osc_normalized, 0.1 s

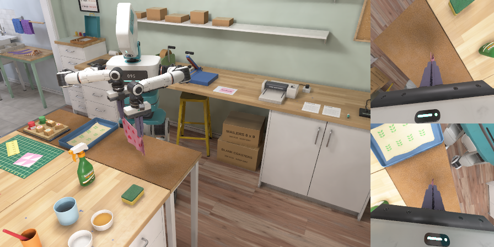R 359 -21 1058, 0 0 -100, -61 79 0, 3. L 550 125 1058, 0 0 -100, 61 -79 0, 3. Base. Camera 1768 455 1837, -86 -7 -50, -7 100 -2

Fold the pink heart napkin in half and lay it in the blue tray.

[0.000, 0.000, 0.000, 0.000, 0.000, 0.000, 0.92, 0.000, 0.000, 0.000, 0.000, 0.000, 0.000, 0.92, 0.000, 0.000, -0.076]
